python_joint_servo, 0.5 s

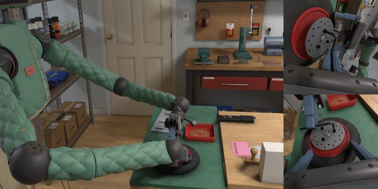R joints 65 52 -84 90 -59 47 -69, 820 -209 64, 8 76 -65, 99 -10 0, 110. L joints 52 20 -60 80 -73 67 26, 794 -139 104, -27 -83 -49, -9 -49 87, 4. Torso joints 811. Base. Camera 799 -1340 809, -9 93 -37, 100 9 -4
right.servo_j([1.142, 0.903, -1.474, 1.575, -1.028, 0.820, -1.197])
right.gripper.move(0.110)
left.servo_j([0.912, 0.341, -1.050, 1.400, -1.282, 1.168, 0.447])
left.gripper.move(0.004)
torso.move(0.811)
base.move(0.000, 0.000, 0.000)

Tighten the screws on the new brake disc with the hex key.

right.servo_j([1.142, 0.894, -1.495, 1.570, -1.057, 0.812, -1.182])
left.servo_j([0.928, 0.332, -1.049, 1.359, -1.248, 1.239, 0.391])
left.gripper.move(0.000)
torso.move(0.810)
base.move(0.000, 0.000, 0.001)
